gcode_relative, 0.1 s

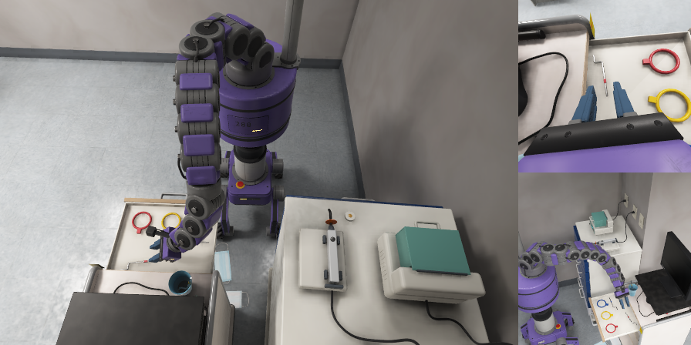R 593 -300 800, 7 -69 -72, -99 -11 1, 32. Base. Camera 909 28 1813, -53 1 -85, -1 100 2

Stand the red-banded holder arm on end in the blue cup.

G91 G1 X0.1 Y-1.3 Z-2.9 A-0.1 B-0.2 C0.0 S32.3
